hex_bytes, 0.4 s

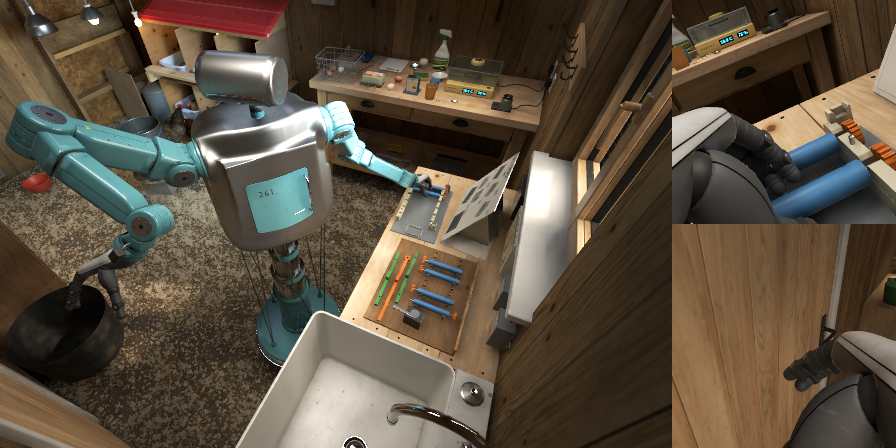R -516 632 374, -13 76 -63, -98 0 21, 96, tips 15 -12 123, 21 106 124, 4 106 125. L 412 1106 1271, 43 90 -2, -41 17 -90, 31, tips 16 -24 125, 24 -69 125, 6 -69 125. Base. Camera 1139, -2 72 69, 100 2 0

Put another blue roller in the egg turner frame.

80080080080080080000080080080080080080080080080097A8B16A4841712914AB480080080080080080080080E809800800800
